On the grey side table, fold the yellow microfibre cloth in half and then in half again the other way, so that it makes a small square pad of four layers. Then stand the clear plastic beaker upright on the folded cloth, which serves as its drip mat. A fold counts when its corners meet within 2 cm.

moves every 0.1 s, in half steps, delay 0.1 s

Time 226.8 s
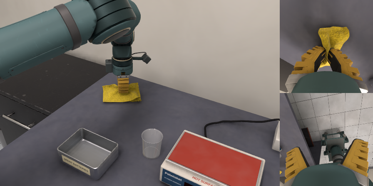C533 R497569244500600500450500414087e419488233 L488623444500600502513502401004e485534368

L505474452524500504500
L507484448531500506500
L507496448537500505500
L508506446542500505500
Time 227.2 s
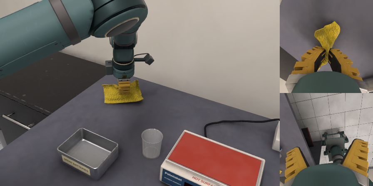C533 R497569245500600500450500414087e419488233 L490619433497597524513524404004e490526350

L507512448545500505500
L505518446547500507500e517504409
L504522450544500507500e514514421
L505526455540500505500
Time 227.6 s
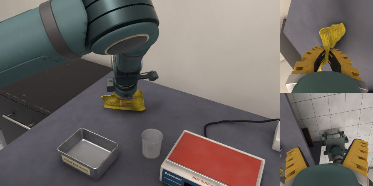C533 R497569244500600500450500414087e419488233 L491622422493584553511553416004e493526332

L505526460535500504500
L504522467530500504500
L503520472524500504500e501504493
L503518475518500504500e500498503
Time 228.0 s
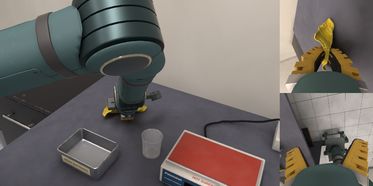C533 R497569244500600500450500414087e419488233 L492627415491570570509571430004e494528326

L501510487510500501500e499496507
hold
hold
hold
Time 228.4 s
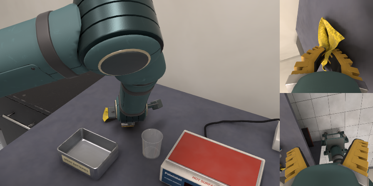C533 R497569244500600500450500414087e419488233 L492628413490567574509574434004e494528327

hold
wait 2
L499498501
hold
hold
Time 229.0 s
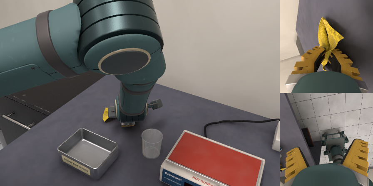C533 R497569244500600500450500414087e419488233 L492628413490567573509574433004e494528327

hold
L500492506490500499500
L499482513482500499500e480454543
L497476517475500497500e465430575
L496476518470500496500e443414609
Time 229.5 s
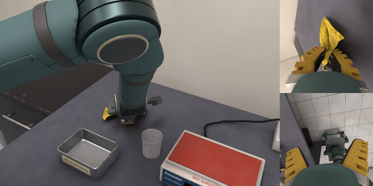C533 R497569244500600500450500414087e419488233 L492626415491573567509568427004e490519335

L497474520470500496500
L497468525469500497500
L497462531467500496500
L495460534467500496500e399454605
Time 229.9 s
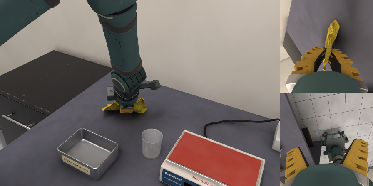C533 R497569244500600500450500414087e420488233 L491620419493586550512550414004e471503362

L496460535467502496500e410470582
L497460537465502496500e423482567
L496456544462500496500e432492557
L493454547458500495500e445502553
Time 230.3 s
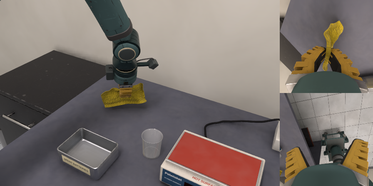C533 R497569244500600500450500414087e419488233 L490611427496596528513528405004e454498377

L493448552452502495500
L495442559449502492500
L493446558450500493500
L495454551458500495500
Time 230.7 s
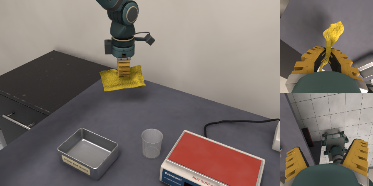C533 R497569244500600500450500414087e419488233 L489600438501600495513495401004e446503388

L495464540467500496500
L494480523480500497500
L496492510490500499500
hold
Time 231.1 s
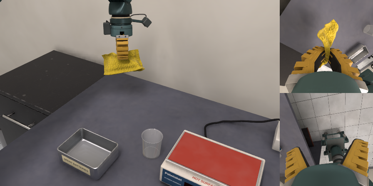C533 R497569245500600500450500414087e419488233 L488593446504597475513474404004e444510394

hold
hold
L500502500
hold
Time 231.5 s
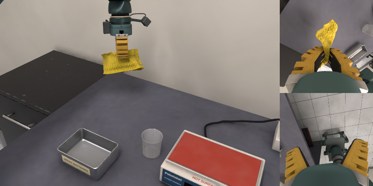C533 R497569245500600500450500414087e419488233 L488593446504597474513474404004e444510394

L500502500
L500502500
hold
hold
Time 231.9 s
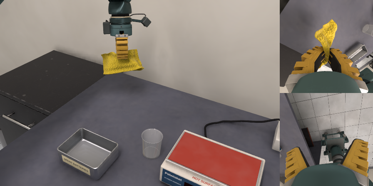C533 R497569244500600500450500414087e419488233 L488593446504597474513474404004e445510394

hold
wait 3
L501520496508500500500
L501542493520500503500
L503566489531500506500
